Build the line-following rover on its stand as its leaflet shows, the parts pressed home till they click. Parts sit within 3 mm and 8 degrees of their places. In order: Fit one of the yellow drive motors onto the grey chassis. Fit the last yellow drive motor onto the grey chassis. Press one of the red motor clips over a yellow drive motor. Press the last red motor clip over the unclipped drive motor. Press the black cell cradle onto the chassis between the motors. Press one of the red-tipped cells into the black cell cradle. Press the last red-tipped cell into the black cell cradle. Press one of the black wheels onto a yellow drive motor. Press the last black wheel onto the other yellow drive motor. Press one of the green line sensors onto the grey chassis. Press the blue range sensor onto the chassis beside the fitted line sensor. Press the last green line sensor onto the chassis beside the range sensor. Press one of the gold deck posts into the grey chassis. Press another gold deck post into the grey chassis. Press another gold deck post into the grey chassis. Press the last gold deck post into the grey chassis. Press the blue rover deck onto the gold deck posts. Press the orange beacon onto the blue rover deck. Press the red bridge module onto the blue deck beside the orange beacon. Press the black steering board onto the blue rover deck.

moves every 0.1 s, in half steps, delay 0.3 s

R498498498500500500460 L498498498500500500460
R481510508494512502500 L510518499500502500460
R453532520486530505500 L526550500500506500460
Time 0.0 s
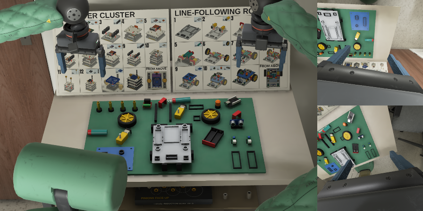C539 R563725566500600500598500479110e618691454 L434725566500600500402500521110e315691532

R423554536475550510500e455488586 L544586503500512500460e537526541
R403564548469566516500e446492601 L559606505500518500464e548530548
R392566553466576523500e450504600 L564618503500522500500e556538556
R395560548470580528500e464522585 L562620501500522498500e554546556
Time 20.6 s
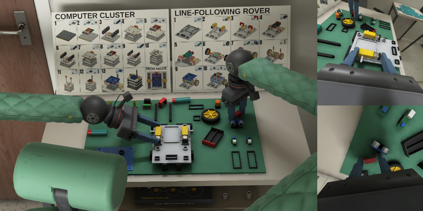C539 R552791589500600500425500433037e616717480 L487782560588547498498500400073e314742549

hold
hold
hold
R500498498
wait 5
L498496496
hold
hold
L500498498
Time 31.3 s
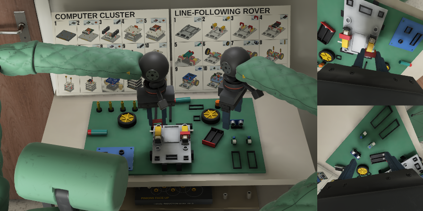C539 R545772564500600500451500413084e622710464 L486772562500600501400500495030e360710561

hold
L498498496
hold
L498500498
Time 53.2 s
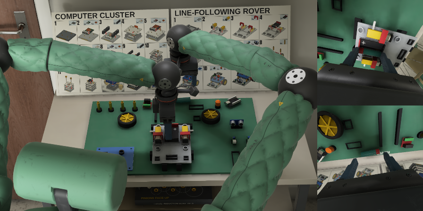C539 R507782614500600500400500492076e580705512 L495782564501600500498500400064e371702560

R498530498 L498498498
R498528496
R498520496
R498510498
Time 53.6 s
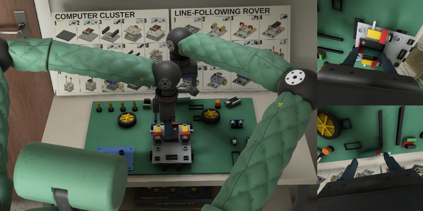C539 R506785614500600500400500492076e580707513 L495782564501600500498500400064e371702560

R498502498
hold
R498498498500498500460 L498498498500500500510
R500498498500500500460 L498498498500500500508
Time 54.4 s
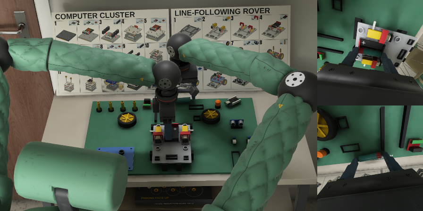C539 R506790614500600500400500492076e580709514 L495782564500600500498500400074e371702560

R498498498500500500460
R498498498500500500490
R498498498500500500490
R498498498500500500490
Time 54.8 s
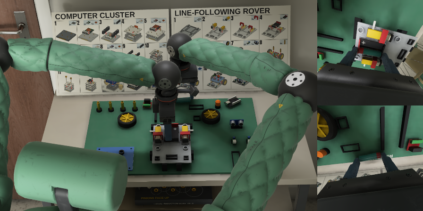C539 R506790614500600500400500492064e580709514 L495782564500600500498500400072e371702560

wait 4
R498480498 L498470498
R498460498 L492446503500498500500
R498438496 L454444524500490500500e459488489
R497430492502506498500 L409464547500480500504e421498486
R494442470500534498500e495468488 L383482563500472500500e398512484
R490460445500564500500e504462476 L379494568500468500500e400520484
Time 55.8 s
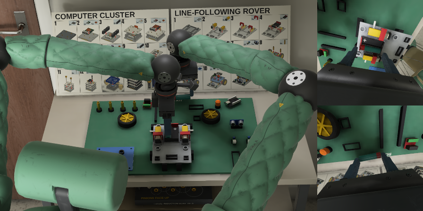C539 R506785614500600500400500492064e580708513 L494775564500600500500500400072e370700559

R491476431500580500500e510462471 L381498569500468500500e404524481
R492480426500586500500e508462471 L383500569500468500500e408524479
R490484427498586500500e506464471 L398500558500474502500
R490486423498588500500e506462469 L416500549500480502500
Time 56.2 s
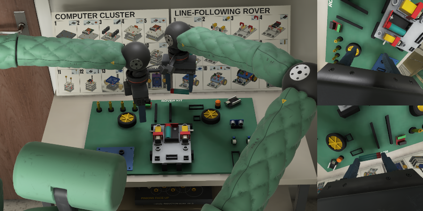C539 R505775606500600501403500523064e581699508 L470772578501600500520500402076e350699554

R490488421500586500500e504460468 L456498525502490500500
R489490415500586500500e501456464 L485498507
R488494399500586500500e503454456
R487500391498582500500e504456454 L504496498500500502500
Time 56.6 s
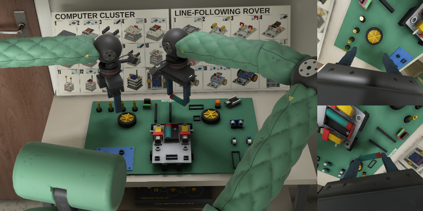C539 R504772593500600500429500570064e584688499 L451773588501600500536499407076e332702549

R488514401498564500500e503470466
R490524427498542500500e503486484
R495522458500522500500
hold
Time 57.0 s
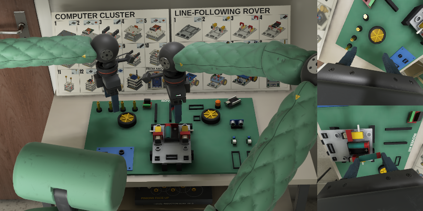C539 R501772570500600500488500599064e586677487 L449773589500600500537500407076e330703548

hold
hold
hold
L500496496
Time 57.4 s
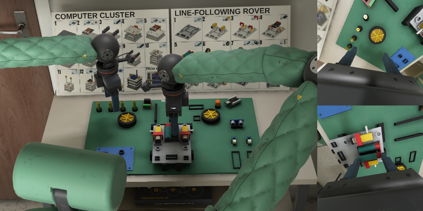C539 R500776563501600500502500600064e587674483 L449773590500600500537500407076e330703548

L502496496
L502496496
L502496496
hold
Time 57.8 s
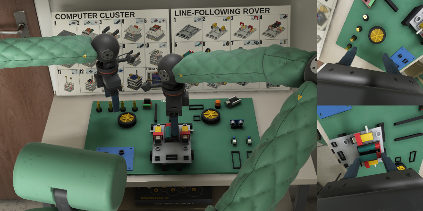C539 R500776563501600500502500600064e587674483 L449773589500600500537500407076e330703548

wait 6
R500500498500500502500
R500506498498500502500
R502510498
R502512500
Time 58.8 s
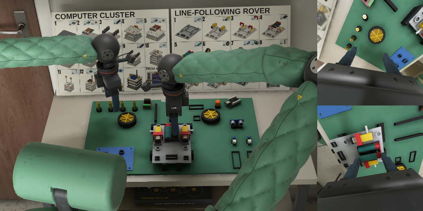C539 R500776563500600500502500600064e587674483 L449772589500600500537500407076e330702548

R500510498
R500508498
R500504498
R500500498
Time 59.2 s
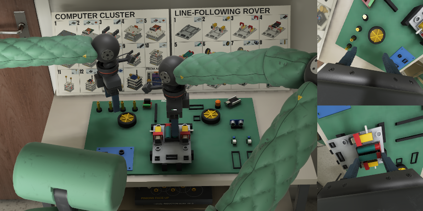C539 R500778563500600499502501600064e587675484 L449772589500600500537500407076e330702548

hold
hold
R500506498
R500514498
R500520498
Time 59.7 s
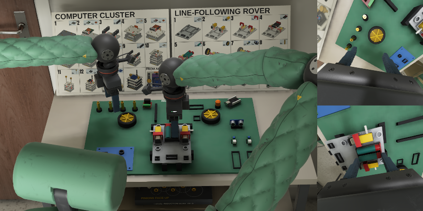C539 R500780563500600499502501600064e587676485 L449772589500600500537500407076e330702548

R500524498
R500518498
hold
hold
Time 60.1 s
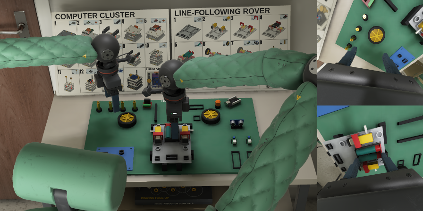C539 R500782563500600499502501600064e587676486 L449772589500600500537500407076e330702548

R500506496
R500498496498500500510
R500496496498500500508
hold
hold
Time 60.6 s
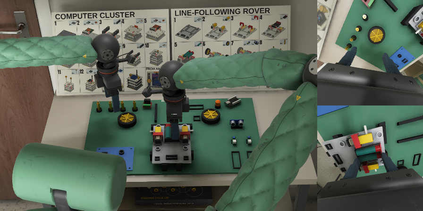C539 R500782564500600500502500600064e587677486 L449772589500600500537500407076e330703548

R500492498 L502496496500502502500
R500470498 L514504497493506519500
R506448504500494504500 L528510496487512537500
R536454529499472518500 L540516495484516555500e653494552
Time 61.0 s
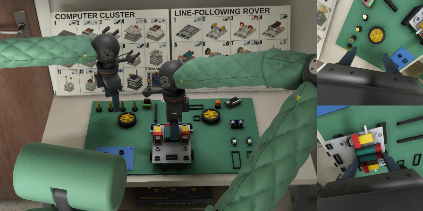C539 R500782563500600499502501600072e587677486 L449773589500600500537500407076e330703548

R566476555496446532504 L540518497483518566500
R580492568491430543500 L534526499485518561500e663494533
R577500566485426543500 L522530498490514547500e637480511
R573504563479422542500 L506520496494508529500e590480501
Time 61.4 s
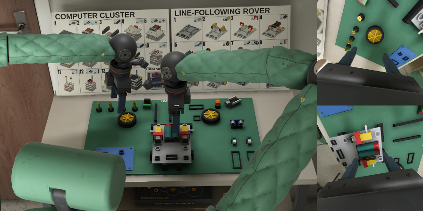C539 R502774566495600499494501600072e592679483 L454774589477597493530500405076e348700554

R573508559475422540500 L496504496e544494503
R564524551475430534500 L492496499
R551540540478446524500
R532532522485468511500
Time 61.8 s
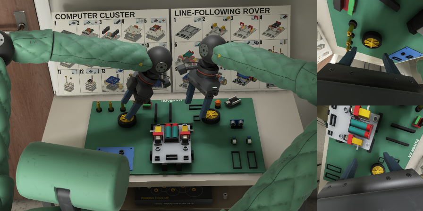C539 R518774580471593479444502583076e604702488 L459781589444582488520500402076e374695557

R512512505
R502498496500496500500
hold
hold
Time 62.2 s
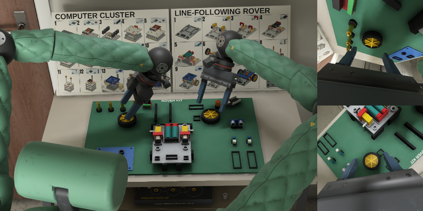C539 R529780589468583454418500557076e600717500 L459781589444582489520500402076e375694557

hold
hold
R498498500 L498498500
R496498500 L496500500
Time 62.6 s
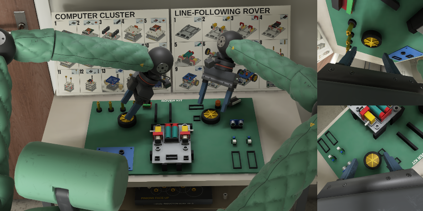C539 R531780589469582452416500554076e600717500 L459780589444582489520500402076e375694557

L496500500
hold
hold
hold
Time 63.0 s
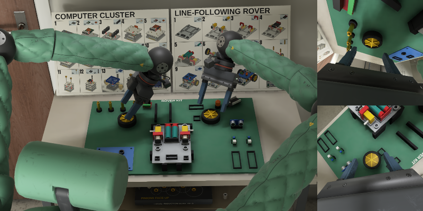C539 R530781589469582452416500554076e599717501 L459781589444582489520500402076e375694557

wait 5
R498514498 L498516496
R498532498500502500500 L498534496
R498546498e490526521 L498546498
R498546498 L500544500
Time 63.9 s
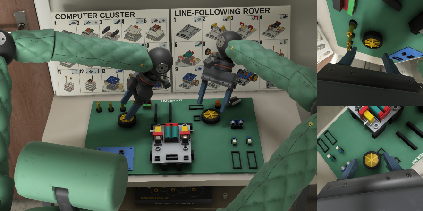C539 R530781589469582452416500554076e599717501 L459781589444582489520500402076e375695557

R498528498 L498532498
R498514498 L498516496
hold
L498498498
